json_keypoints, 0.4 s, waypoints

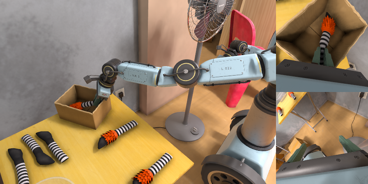R 321 -25 36, 25 71 -66, 78 -55 -30, 110. L 639 575 66, 36 29 -89, 74 -66 9, 12. Camera 17 991 697, 51 -59 -62, -77 -64 -2
{"right": {"points": [291.2, -110.0, 114.8, 270.5, 11.1, 55.3, 371.7, -60.6, 16.2]}, "left": {"points": [594.9, 540.3, 172.4, 650.5, 564.2, 67.6, 626.7, 585.5, 64.7]}}

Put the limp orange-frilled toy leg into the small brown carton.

{"right": {"points": [291.1, -109.9, 115.3, 270.4, 11.2, 55.8, 371.6, -60.5, 16.7]}, "left": {"points": [595.0, 540.6, 174.6, 658.7, 557.1, 70.7, 618.5, 592.6, 65.6]}}
